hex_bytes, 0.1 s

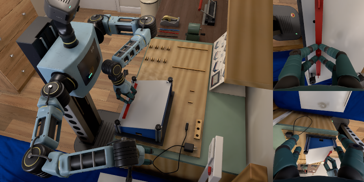R -72 780 289, 4 95 32, -99 0 12, 100, tips 19 -58 131, 19 58 131, -19 58 131, -19 -58 131. L -113 868 615, 24 97 -7, 93 -25 -27, 0, tips 19 8 129, 19 -8 129, -19 -8 129, -19 8 129. Base. Camera 1793, -7 79 61, 100 9 0

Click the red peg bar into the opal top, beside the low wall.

8008008008008008001AA8008008008008008008008008008008008008157E482A8008067E8FFF800800800800800800800800800800800800800800800
